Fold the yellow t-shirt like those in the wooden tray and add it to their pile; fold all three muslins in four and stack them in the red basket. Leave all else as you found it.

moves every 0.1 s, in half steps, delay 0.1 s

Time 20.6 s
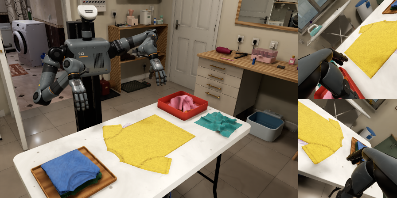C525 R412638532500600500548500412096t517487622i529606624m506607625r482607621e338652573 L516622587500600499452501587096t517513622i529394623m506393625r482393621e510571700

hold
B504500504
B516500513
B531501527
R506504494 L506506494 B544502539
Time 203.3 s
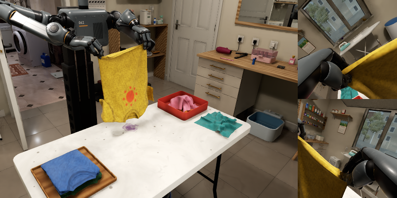C525 R441565520557581513578452461000t518544621i524558624m506552623r486543556e313518551 L494564570523594475436534569000t518456621i525441625m506446623r486457556e501581665

hold
hold
hold
hold
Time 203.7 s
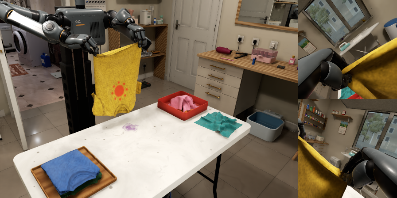C525 R437565524557581513578452460000t518544621i524558624m506552623r486543556e308519555 L490565574523594475436534569000t518456621i525441625m506446623r486457556e497581669

hold
hold
hold
hold
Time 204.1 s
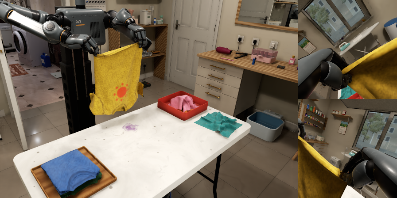C525 R436564525557581513578452461000t518544621i524558624m506552623r486543556e308518555 L490564575523594475436534569000t518456621i525441625m506446623r486457556e497581669

hold
hold
hold
hold
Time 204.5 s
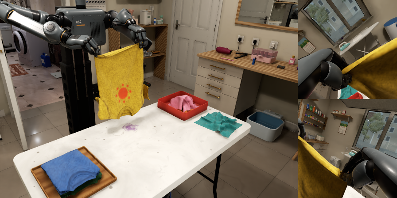C525 R437565523557581513578452461000t518544621i524558624m506552623r486543556e309518555 L491565574523594475436534569000t518456621i525441625m506446623r486457556e497581669

hold
hold
hold
hold
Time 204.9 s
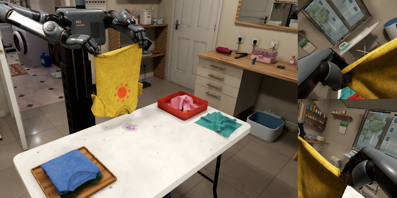C525 R437565524557581513578452461000t518544621i524558624m506552623r486543556e308518555 L490565574523594475436534569000t518456621i525441625m506446623r486457556e497581669

hold
hold
hold
R500502498 L500502500
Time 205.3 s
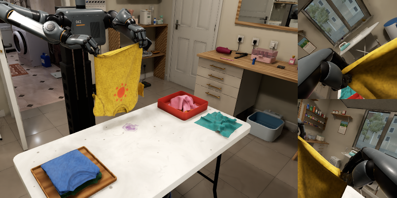C525 R437565524557581513578452461000t518544621i524558624m506552623r486543556e308518555 L490564574523594475436534569000t518456621i525441625m506446623r486457556e497581669

R502508496500502502500 L502510498502500502500
R504520496500502506500 L506520496506500506500
R508528496500502508500 L508528492508500506500
R512530492500500508500 L512532490506498506500
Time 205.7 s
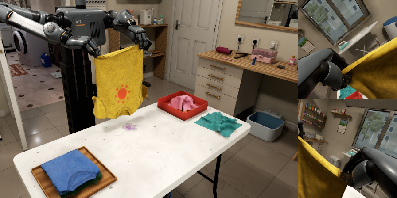C525 R437567523556582512578453460000t518544621i524558624m506552623r486543556e308521554 L491567574521595477435531570000t518456621i525441625m506446623r486457556e496581669

R516536486498500508500 L516538484506498506500
R520540480498500510500 L520540480506500506500
R524542474498502510500e522570470 L524544474506500506500
R528544470496500510500 L528546470506500506500
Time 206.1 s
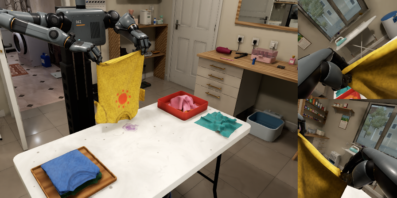C525 R440575520550586512581458460000t518544621i524558624m506552623r486543556e311531549 L494575571517597482434525571000t518456621i525441625m506446623r486457556e495583669

R530548468496500512500 L530548468506500506500
R530546470496500510500 L531546466506500506500
R530544470496500508500 L530546468504500506500
R528542470498500508500 L528542470502500504500
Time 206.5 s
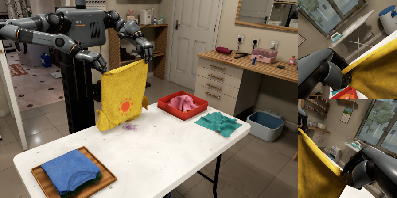C525 R447585514543590510584463461000t518544621i524558624m506552623r486543556e319545543 L500585564513598487433518572000t518456621i525441625m506446623r486457556e494584667

R528540470498500506500 L528542472502500502500
R528542470498500506500 L528542470
R528542470498500506500 L528542470502500502500e500496488
R528540470498500506500 L528540470e500494486
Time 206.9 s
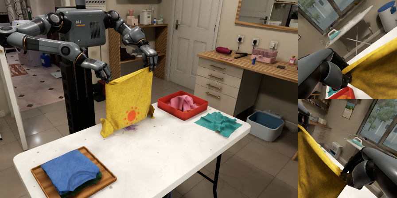C525 R453594507539592509586468462000t518544621i524558624m506553623r486543556e328553539 L506594557510599489432515572000t518456621i525441625m506446623r486457556e493584665

R528540468498500506500 L530540470502500502500
R528540468496500506500 L530540470
R528540468496500506500 L530540468500500502500
R530538468498500506500 L528540468500500502500
